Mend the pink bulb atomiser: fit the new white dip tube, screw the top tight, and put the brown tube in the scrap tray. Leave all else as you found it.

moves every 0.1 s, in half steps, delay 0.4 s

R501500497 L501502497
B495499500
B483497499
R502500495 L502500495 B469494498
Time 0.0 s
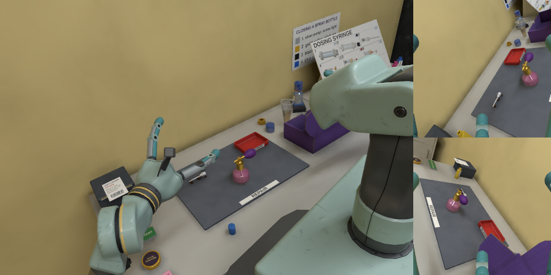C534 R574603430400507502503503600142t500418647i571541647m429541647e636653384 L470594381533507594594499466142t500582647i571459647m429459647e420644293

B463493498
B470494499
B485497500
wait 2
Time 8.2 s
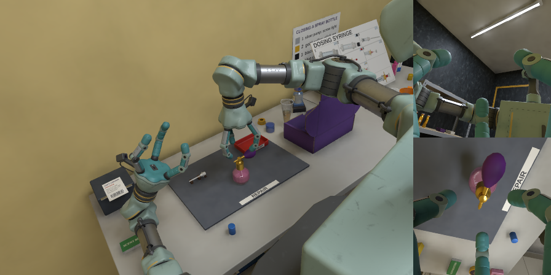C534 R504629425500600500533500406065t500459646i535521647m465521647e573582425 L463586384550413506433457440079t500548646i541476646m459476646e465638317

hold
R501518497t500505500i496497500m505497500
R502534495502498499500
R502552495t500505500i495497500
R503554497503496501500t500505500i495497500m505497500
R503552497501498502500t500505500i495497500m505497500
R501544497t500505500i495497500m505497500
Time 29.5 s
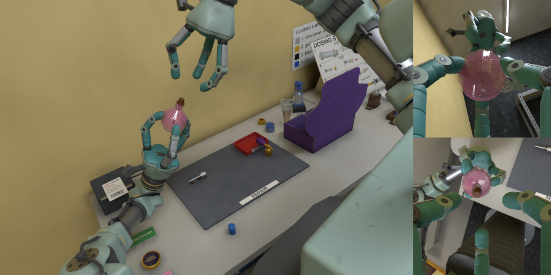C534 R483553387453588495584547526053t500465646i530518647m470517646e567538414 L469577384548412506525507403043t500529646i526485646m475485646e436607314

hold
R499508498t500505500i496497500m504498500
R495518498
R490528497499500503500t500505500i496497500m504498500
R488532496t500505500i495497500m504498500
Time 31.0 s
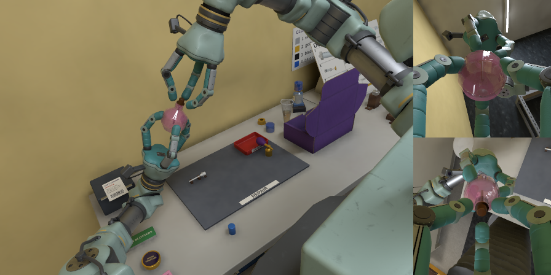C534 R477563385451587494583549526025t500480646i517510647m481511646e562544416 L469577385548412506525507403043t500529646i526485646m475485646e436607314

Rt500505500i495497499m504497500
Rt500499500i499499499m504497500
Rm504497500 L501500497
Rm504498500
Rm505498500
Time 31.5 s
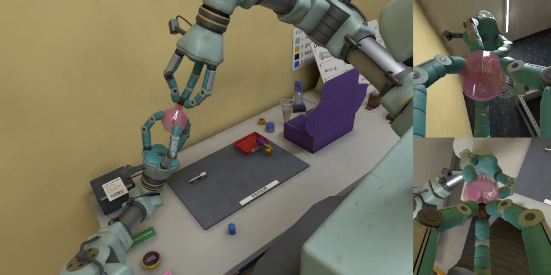C534 R477563385451587494583549526012t500487647i511507648m486508646e562544416 L469577384548413506525507403043t500529646i526485646m475485646e436607314

Rt500505498i494497497m504498497
Rt500512494i486493492m511494492
Rt500517491i479489487m517490487
R507490497t500516491i480488486m518489487
R517472500m517490488
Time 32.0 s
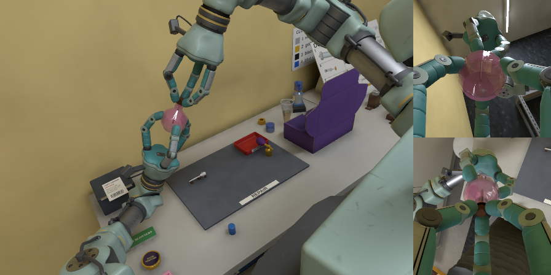C534 R477563385451587494583549526009t500485647i512506647m491505647e562544416 L469577384548412506525507403043t500529646i526485646m475485646e436607314

R529452501i482487487
R536440503
R538438504
R540442503501502497500
R538460515501504493500
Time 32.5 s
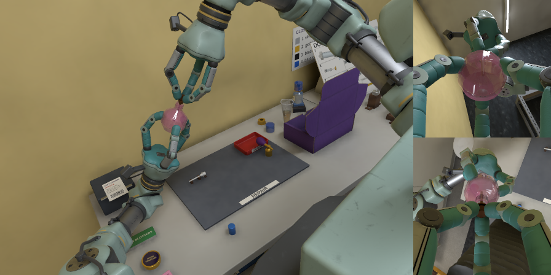C534 R478560386451587494583549526006t500488646i509506646m492505645e562543416 L469577385548412506525507403043t500529646i526485646m475485646e436607314

R539490534504508488500
R540526557508514482500
R540560577512520476500
R538584588514524471500
R533598592517528467500
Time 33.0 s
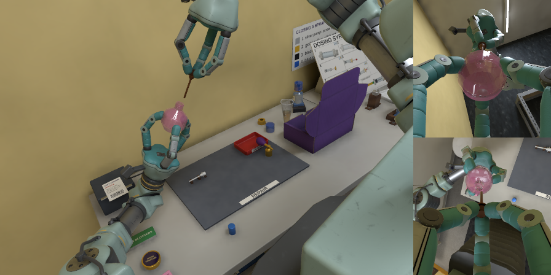C534 R486549388453588495585547525006t500488646i509506646m492505645e568535414 L469577384548412506525507403043t500529646i526485646m475485646e436607314

R530604591518530465500i483486487
R528606590520532464500
R525606589522532463500
R524606585524532464500
R524606585527534465500e458524502
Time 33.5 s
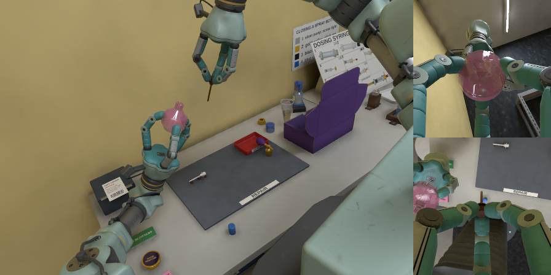C534 R494563405471595509595528514005t500488646i509506646m492505645e574535415 L469577385548413506525507403043t500529646i526485646m475485646e436607314

R523606584529534465500
R524608585530534467500
R524608585530532467500
R524608585532532468500
R524608585533530469500
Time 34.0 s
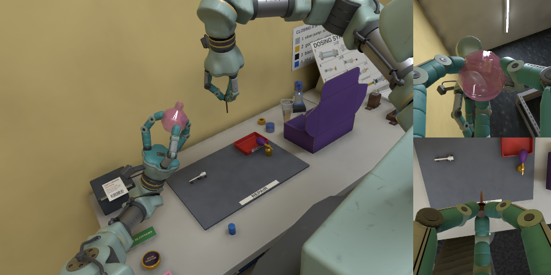C534 R500586425501596528600501492005t500488646i509506646m492505645e570538416 L469577384548412506525507403043t500529646i526485646m475485646e436607314

R524608585535530469500
R524610587534528471500i483485487m517490489
R526612586534526473500
R529616588534524473500
R529618577533522476500
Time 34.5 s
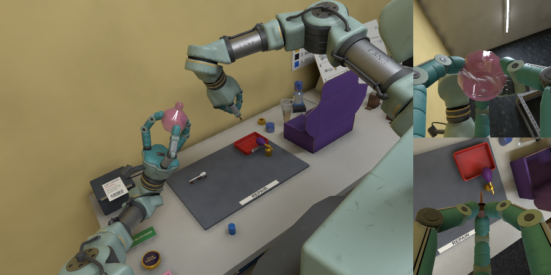C534 R506608444532584545593482467005t500488646i509506646m492505645e558546416 L469577384548412506525507403043t500529646i526485646m475485646e436607314

R526620559530518479500
R519610536524514484500
R511594517517508489500
R506576504
R504564499t500511495i488488492m510493494
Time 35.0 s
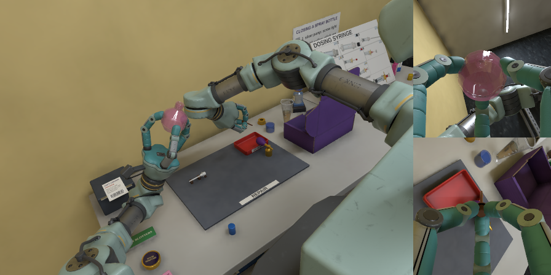C534 R512631463557562554580475445005t500487646i510505646m492504645e543565413 L469577385548412506525507403043t500529646i526485646m475485646e436607314

R503548497
R501528497t500512494
hold
hold
hold
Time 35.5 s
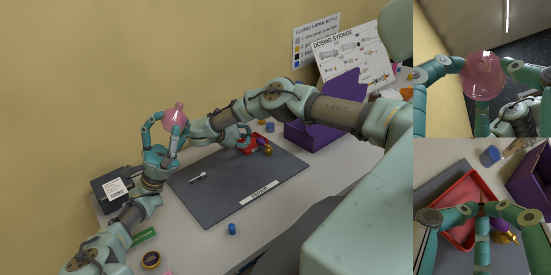C534 R514649467564553556575475439006t500487646i510505646m492504646e535585408 L469577384548412506525507403043t500529646i526485646m475485646e436607314

Rt500509495i490492493m508495495
R500496496t500503499i497497498m503498499
R497486493t500499500i501500500m499500500
R493476488t500498500i502501500m498501500
R487464484t500497500i503501500m497502500e492480497
R484458481t500497500i503502500m497502500e490478496
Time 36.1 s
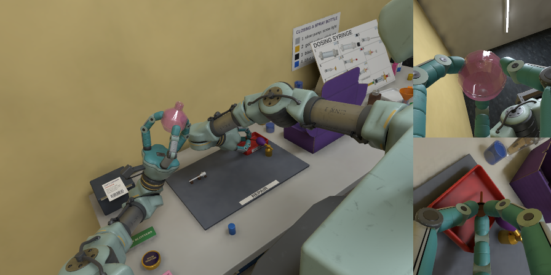C534 R514652467563553556575476439007t500486647i510505646m492504646e534588408 L469577384548412506525507403043t500529646i526485646m475485646e436607314

R488466486i503502500m497502500
Rt500500499m497502500
hold
Ri500501500m498502501
hold
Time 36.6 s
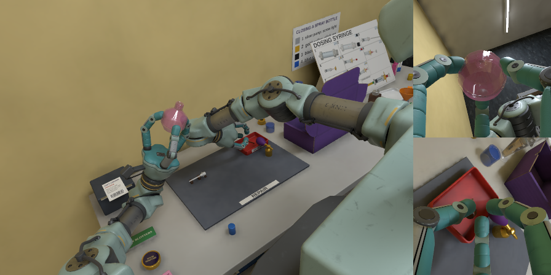C534 R511645464563553556575476439015t500482647i514507647m488506646e534584408 L469577384548412506525507403043t500529646i526485646m475485646e436607314

hold
R491486489496500506500t500492501i507504500m493504500 L501502497498502494500
R478478479489500511500t500484501i514508500m485508500 L500502500497504488500
R457480463480500521500t500480500i517511500m482510500 L498504501497508482500
R442498452471498529500i513508500 L497504503497510475500
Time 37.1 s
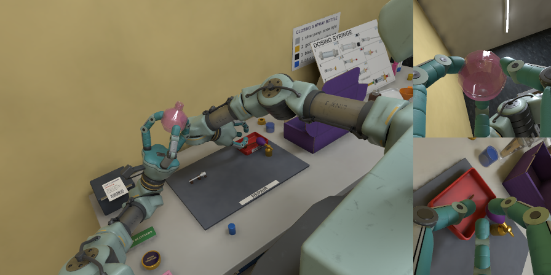C534 R511644464563553556575475439018t500483646i515508647m486509647e533582408 L469577384548412506525507403043t500529646i526485646m475485646e436607314

R428512445462498539500 L495506504494512470500
R422518441456496546500 L496508506495514465500
R421514439453496549500 L495506504497516460500
R421506437451496550500 L496506506498518458500e531524518
R418496436451496550500 L498506505498518458500
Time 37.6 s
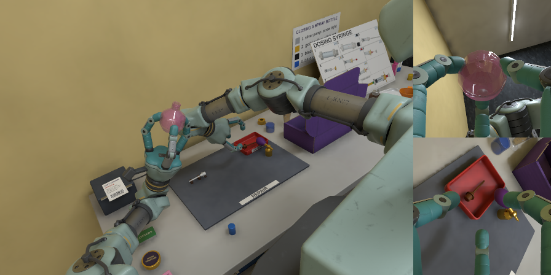C534 R503642458555567549578478442058t500462646i532519647m468518647e533578408 L468577385538408506521503402043t500529646i526485646m475485646e438610315

R421488437454496551500 L495506504498516462500
R424488440460496546500 L497506503499514466500
R435492446466496539500 L494504502500512472500
R451506459475496529500 L497504503502510478500
R470518473482498520500 L496504501502506484500
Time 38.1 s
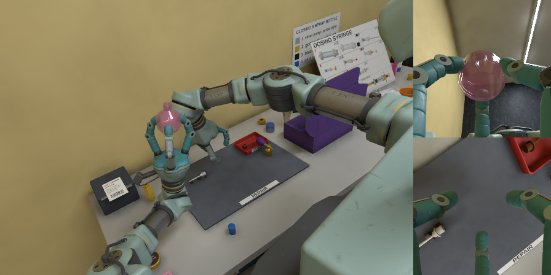C534 R485645444525594522586488450062t500461646i534520647m466519647e536578410 L466579387511401505509495400043t500529646i526485646m475485646e444616318

R488520486489500511500
R497512493 L501500497500502496500
R500504496499500503500
L503500497
hold
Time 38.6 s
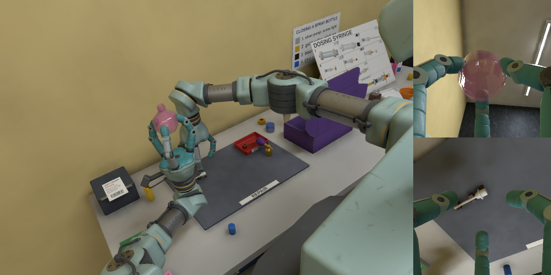C534 R472645435502600501589499454062t500461646i534520647m466519647e538581411 L464580388493400505500495400043t500529646i526485646m475485646e448619320

R503504497t500504500i496498500m504498500
R505516496500498500500i495497500m505497500
R507530495t500504500
R507542495t500504500i495497500m505497500
R507544495t500504500i495497500m505497500
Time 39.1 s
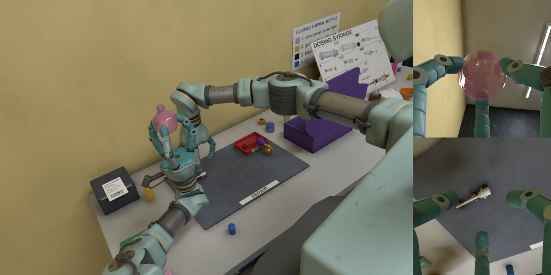C534 R472646434500600500589500454061t500461646i534520647m466519647e539583411 L464580388492400505500495400043t500529646i526485646m475485646e448620320

R505544496t500504500i495497500m505497500
R503538497t500504500i495497500m505497500
R501534497t500504500i495497500m505497500
R501528497t500504500i495497500m505497500
R503520497t500504501i495497500m505497500
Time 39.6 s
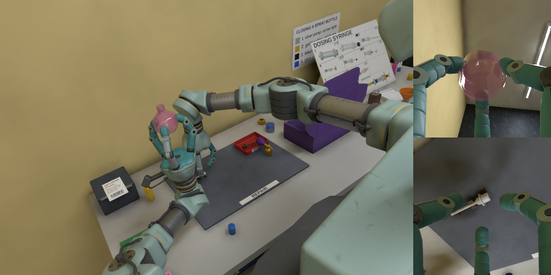C534 R472653434500600500589500454045t500468646i526515647m474515647e539586411 L464580388492400505500495400043t500529646i526485646m475485646e448620320

Rt500504501i495497500m505497500
Rt500505500i495497500m505497500
Rt500506500i495497500m505497500
Rt500506500i495497500m505497500
Rt500506500i495497500m505497500
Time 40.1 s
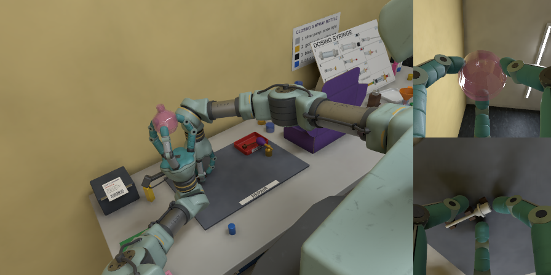C534 R472659434500600500589500454030t500474647i519511647m481511647e539590410 L464580388492400505500495400043t500529646i526485646m475485646e448620320

Rt500501499i495497499m505497499 Lt500479491i472515485m527518484
Rt500500499i499499499m506497499
Rt500507497i493496496m507496496
Rt500512495i488493493m510494493
Rt500512496i486493493m511493493
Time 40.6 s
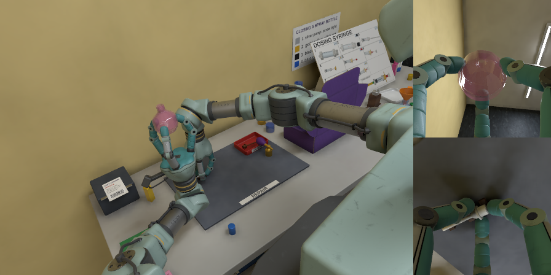C534 R473659434500600500589500454016t500481648i513508648m488507647e539590410 L464580388492400505500495400043t500529646i526485646m475485646e448620320

R500500496
Rt500510496
hold
Rt500511495i486491492m512492493
R500496496t500513494i483490490m515491491
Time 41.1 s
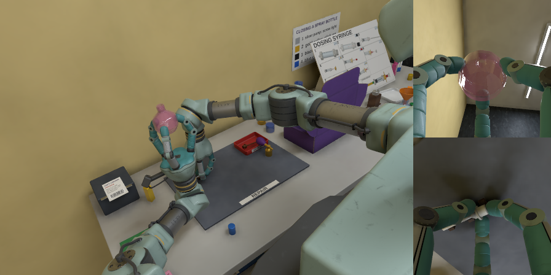C534 R473659434500600500589500454012t500483647i512507647m490506646e539590410 L464580388492400505500495400043t500529646i526485646m474486646e448620320

R500478496t500514493i482490489m515490490
R500454496501496502500e504482505
R501432497501486508500i484490489e522470517
R502420499502474514500t500510496i490492494m510492494
R502408499503460525500i491492494
R498398494506448530500
R494392490510442535500t500512494i489491493m512492493
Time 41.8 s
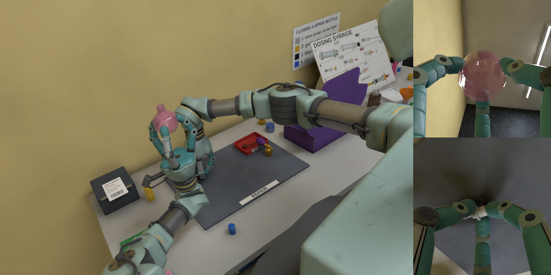C534 R472656434500600500589500455011t500483647i510507646m490507646e539589411 L464580388492400505500495400043t500529646i526485646m474486646e448620320

R492392486512438536500t500514493i487490491m513491491
R493396481515438537500t500515492i486489490m515490490
R494400479518438538500t500514493 Li473516485m528516484
R494404474522438539500
R493406473525438540500
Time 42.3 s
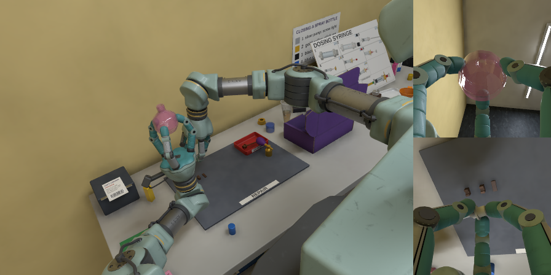C534 R471636434483599501597517482011t500483647i510507646m490506646e550581418 L464580388492400505500495400043t500529646i526485646m474486646e448620320

R494408470528440538500
R495410467531442539500
R495412465534442540500
R496412463536444542500
R495414461540446540500i487489491m514489491e533508506
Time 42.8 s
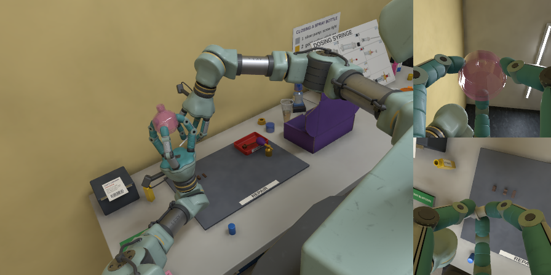C534 R469615429456590500586542530011t500483647i510507646m490506646e564575423 L464580388492400505500495400043t500529646i526486646m475485646e448620320

R496416458542450541500
R495416457545452542500
R495416457545454542500
R496416452548456543500
R497418449550460543500
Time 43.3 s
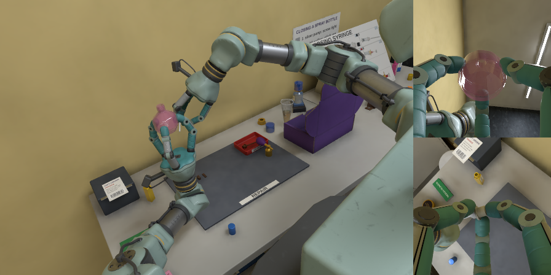C534 R467595423432573497550549571011t500483647i510507646m490506646e573574425 L464580388492400505500495400043t500529646i526486646m475485646e448620320

R497418449552464544500
R496418448552466544500
R497418443552468544500t500513494i489489492m512490492
R497418439555472545500t500512494i491490493m510491493
R497418434555476545500t500511495i492491495m509492494 Li472515485m527517484
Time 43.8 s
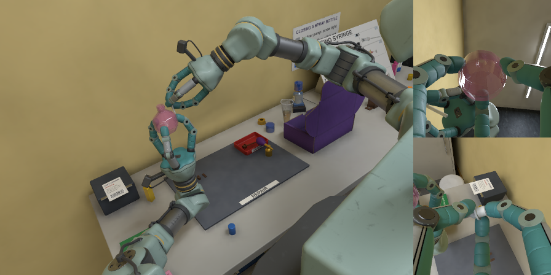C534 R465576413414551493509528595011t500483647i510507646m490506646e579576426 L464580388492400505500495400043t500529646i526486646m475485646e448620320

R498422430552478544500
R500436431545482538500
R502454435536486531500
R503486449529492523500
R503510464520494518500
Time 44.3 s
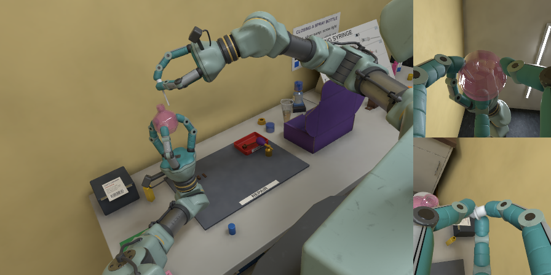C534 R464558402404525488484487598011t500482647i510506646m490506646e580576426 L464580388492400505500495400043t500529646i526486646m475485646e448620320

R503520481513498512500
hold
hold
R500502496
hold
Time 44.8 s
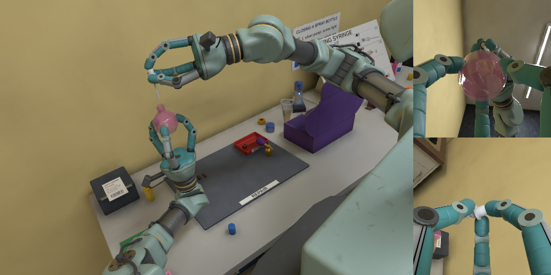C534 R464549390402508483481458589012t500482647i511506647m490506646e578578426 L464580388492400505500495400043t500529646i526485646m475486646e448620320

hold
R499510503507498501500
R496518506515498505500t500512494i492491494m508492494
R498530505
R500536500510500503500
R503542497
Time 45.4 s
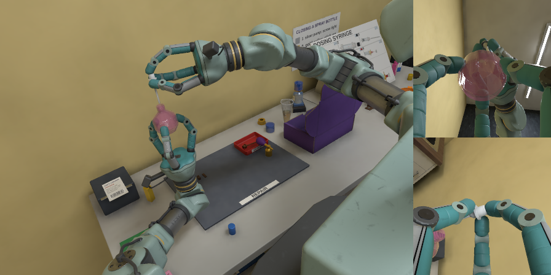C534 R464551389402506483482455588012t500482647i511506647m490506646e578580426 L464580388492400505500495400043t500529646i526485646m475486646e448620320

R504542494
R504542494
R504538494
R502526495
hold
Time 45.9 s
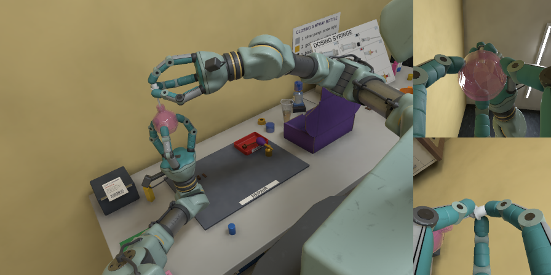C534 R464557390402505483482449584012t500482647i511506646m489505646e580584426 L464580388492400505500495400043t500529646i526485646m475486646e448620320

hold
hold
hold
hold
Rt500506498i496495498m504496498
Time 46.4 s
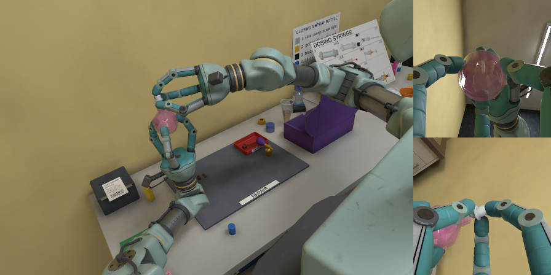C534 R464563390402505483482449584012t500482647i511506646m489505646e581589425 L464580388492400505500495400043t500529646i526485646m475486646e448620320

Rt500499500i499500500m501500500
Rt500499500i501501500m499501500
Rt500498499i502501499m498501499
Rt500497499i503502499m497502499
Rt500492500i510505500m491505500
Rt500485500i516509500m484509501
Rt500490500
hold
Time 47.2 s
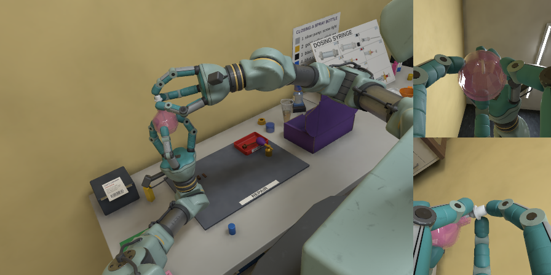C534 R464563390402505483482449584016t500479647i512507646m488507646e581589425 L464580388492400505500495400043t500529646i526485646m475486646e448620320

Rm496503500
R506502498
R514502498
R529500501
R545498505
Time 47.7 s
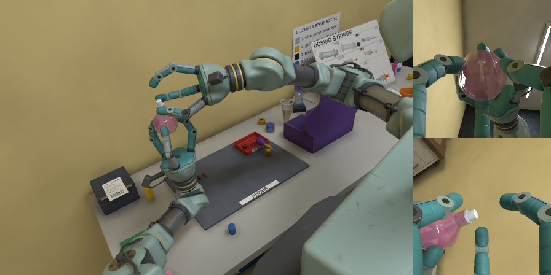C534 R464563390402505483482449584049t500467647i528516646m472515647e581589425 L464580388492400505500495400043t500529646i526485646m475486646e448620320

R545498504
R531500503
hold
hold
hold
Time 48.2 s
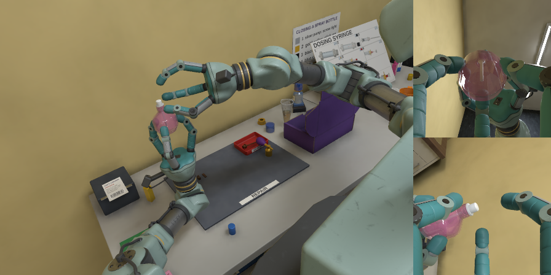C534 R469563391402505483483449584050t500467647i528516646m471517647e585589425 L464580388492400505500495400043t500529646i526485646m475486646e448620320

hold
hold
R522504502500502496500t500496500i504502500m496502500
R542512509500506489500t500492500i507504500m493504500
R563532522498512479500
R572556534499516470500
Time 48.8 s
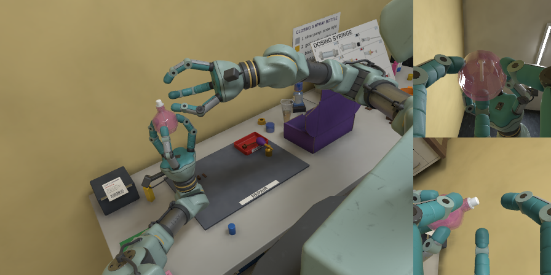C534 R472563391402505483482449584050t500467647i528516646m471517647e589589425 L464580388492400505500495400043t500529646i526485646m475486646e448620320

R568580546498520462500t500499500m499501500
R563592554500520457500
R556598559500520452500
R551600563500520451500
R550598566501520450500
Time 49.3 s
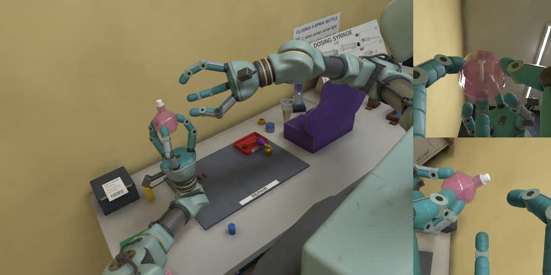C534 R482569396402517489482451586065t500459647i535520646m465520647e599586425 L464580388492400505500495400043t500529646i526485646m475486646e448620320

R550596566501518448500
R552592570501516448500
R553588572500514446500
R554586575500512446500
R556582575497512445500
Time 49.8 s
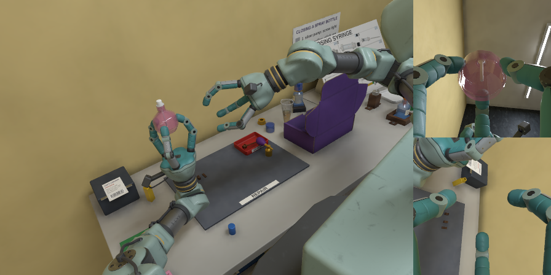C534 R494590410413549503479458589066t500459647i535520646m465521647e610581423 L464580388492400505500495400043t500529646i526485646m475486646e448620320

R558580576495512446500
R562576579494510447500
R566576579494510447500
R567572581492510447500
R571572579491510450500
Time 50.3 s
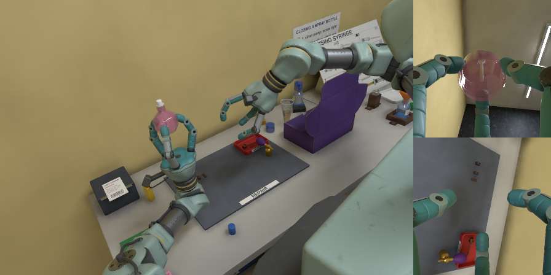C534 R506610426439579510474468591066t500459647i535520646m465521647e612577423 L464580388492400505500495400043t500529646i526485646m475486646e449620320

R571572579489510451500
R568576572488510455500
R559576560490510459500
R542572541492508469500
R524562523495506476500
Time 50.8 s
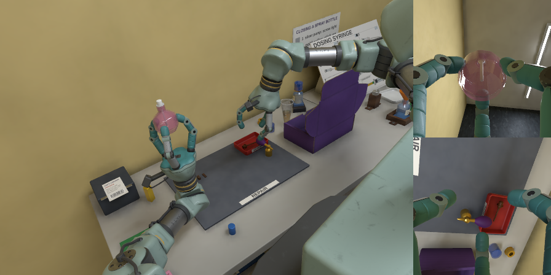C534 R521626444473596507471485595066t500459647i535520646m465521647e607574424 L464580388492400505500495400043t500529646i526485646m475486646e448620320

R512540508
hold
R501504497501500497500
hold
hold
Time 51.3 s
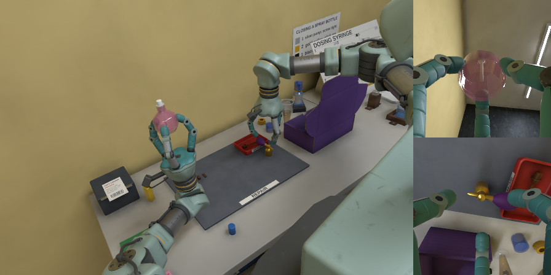C534 R532641455498600500475499597066t500459647i535520646m465521647e598575426 L464580388492400505500495400043t500529646i526485646m475486646e448620320

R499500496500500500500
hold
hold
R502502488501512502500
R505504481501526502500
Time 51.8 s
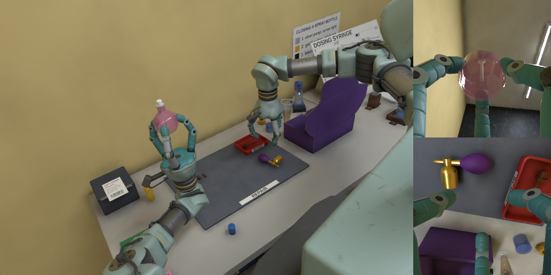C534 R532642455500600500475500597066t500459647i535520646m465521647e596576426 L464580388492400505500495400043t500529646i526485646m475486646e448620320

R507506469501544502500
R509504464503558503500
R509502458503570503500
R508500456504578505500
R508500456502582506500
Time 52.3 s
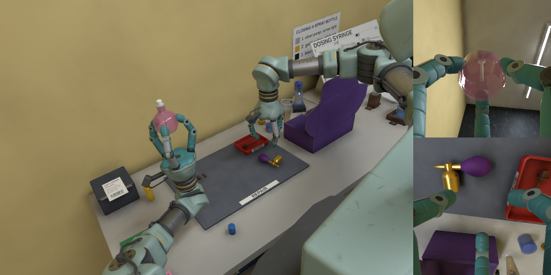C534 R533643453499600500484500599066t500459647i535520646m465521647e597576426 L464580388492400505500495400043t500529646i526485646m475486646e448620320

R506498457501582508500
R506500457500578506500
R505504459500570506500
R504510468500556504500
R504514477500542504500
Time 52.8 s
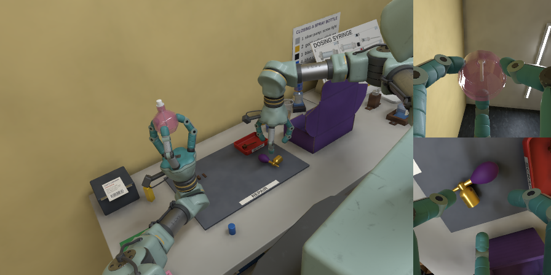C534 R534643445497600503535498593066t500459647i535520646m465521647e603579425 L464580388492400505500495400043t500529646i526485646m475486646e448620320

R501510487501524502500
R499506492500512500500
hold
hold
R501500497
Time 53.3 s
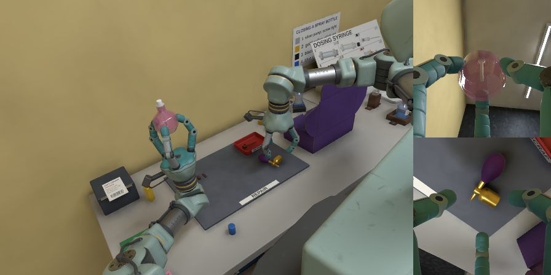C534 R535644439495600505572500569066t500459647i535520646m465521647e607582424 L464580388492400505500495400043t500529646i526485646m475486646e448620320

R501502497t500504500i497498500m504498500
R502516499t500505500i496498500m504497500
R500532500t500505500i496498500m504497500
R500546500t500505500i496498500m504497500
R498550501t500505500i496498500m505497500
R500548500t500505500i496498500m505498500
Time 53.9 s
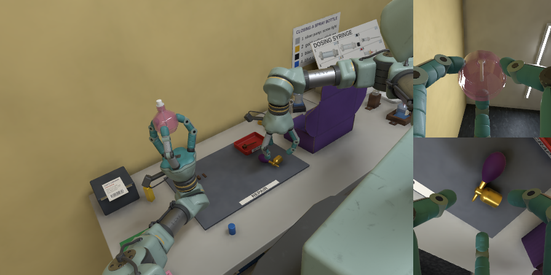C534 R535645438496600505574500567064t500460647i535520646m465520647e607582424 L464580388492400505500495400043t500529646i526485646m475486646e448620320

R499542498t500505500i496498500m505498500
R499536498t500505500i496498500m505497500
R499530498t500505500i496498500m504497500
R499520498t500505500i496498500m504497500
R499510498t500505500i496498500m505497500
